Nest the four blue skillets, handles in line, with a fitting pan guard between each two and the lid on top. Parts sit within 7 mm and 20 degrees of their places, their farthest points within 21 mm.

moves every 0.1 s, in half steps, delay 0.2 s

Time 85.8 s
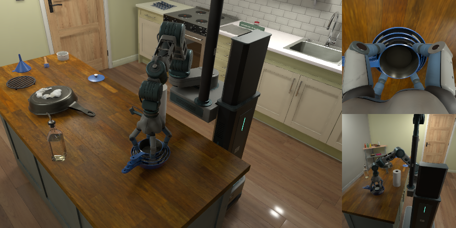C534 R492691466500600500599500517094t500444656i556500657m500557657r443500657e511593528

R500496502i462502489m496457487r543502487
Ri462502489m496457487r543502487
R500500502500500500500t500514498i478501496m498475495r525501495
Rt500501500i498500500m500498500r502500500
Rt500498500i502500500m500502500r498500500
R500498500t500498500i503500500m500502500r497500500
Rm500501500
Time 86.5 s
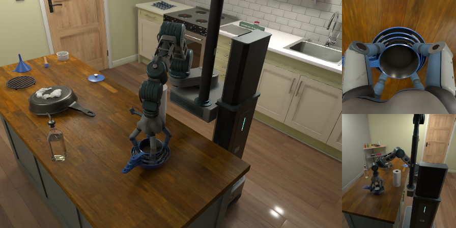C534 R492691466500600500599500517098t500442657i557500657m500559657r441500657e511593527

hold
Rt500491500i509500500m500508500r492500500
Rt500492501i509500500m500509500r491500500
Ri507500500r493500500
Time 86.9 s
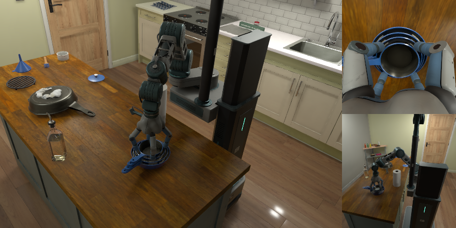C534 R492691466500600500599500517104t500439657i561500657m500562657r438500657e511593527

Ri502500500m500502500r498500500
R500494502m500499500r501500500
R500482500
R499470504500502500500t500511500i489500500m500489500r511500500
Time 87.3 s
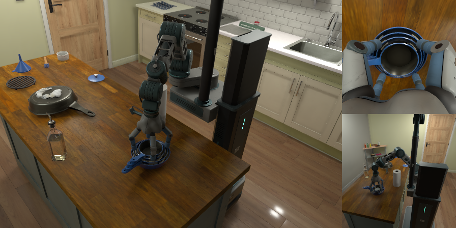C534 R492691466500600500599500517116t500433657i568500657m500568657r432500657e511593528

R494460511t500512500i488500500m500488500r512500500
R484464532500506500500t500512500i488500500m500488500r512500500
R470480557500510500500t500512500i488500500m500488500r512500500
R456496580502514500500t500512500i488500500m500488500r512500500
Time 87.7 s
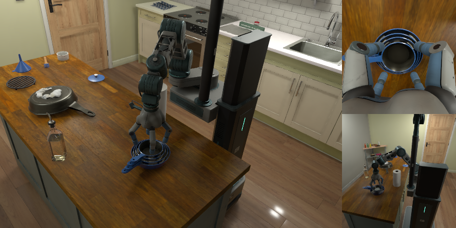C534 R491683469500600499599500515094t500444658i557500657m500557657r443500657e511589532

R447502596502516500500t500512500i488500500m500488500r512500500
R441502605500518500500t500512500i488500500m500488500r512500500
R442500609500518500500t500505500i489500500m500489500r511500500
R442500609500518500500t500505500i495500500m500495500r505500500
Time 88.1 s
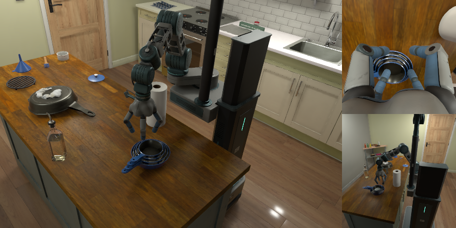C534 R480683488500600500600500503066t500459658i544500658m500544657r456500658e507584547

R441502607502518500500t500501500i499500500r501500500
R441502607502518500500t500506499i495500499m500495499r505500499
R441502607500518500500t500501500i498500500m500498500r502500500
R441502607500520500500t500504499i494500499m500494499r506500499
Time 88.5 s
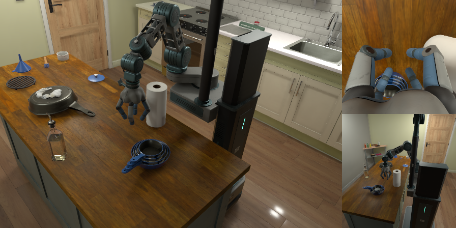C534 R467683512500600500599500490055t500464658i538500657m500538657r462500657e503581563

R441502607502520500500t500499500i500500501m500500501r500500501
R441502607502518500500i501500500m500501500r499500500
R441502607500518500500
R441502607500518500500i501500500m500501500r499500500
